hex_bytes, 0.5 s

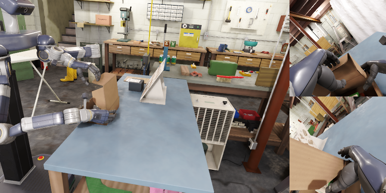R -191 493 956, -1 23 97, 98 21 -4, 96, tips 16 -12 123, 21 106 124, 4 106 126, -13 107 122, -28 104 102. L -265 338 983, 49 87 -5, -87 49 8, 50, tips 15 -14 125, 21 -79 125, 4 -80 125, -12 -80 122, -27 -82 110. Base. Camera 575, 3 38 92, 100 -7 0

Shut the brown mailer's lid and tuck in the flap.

7C975581573881C82300080080080080080080080080080080080080080080080078D84F64C8008008007D18008008008008008007F4805800800800800800800800800800800
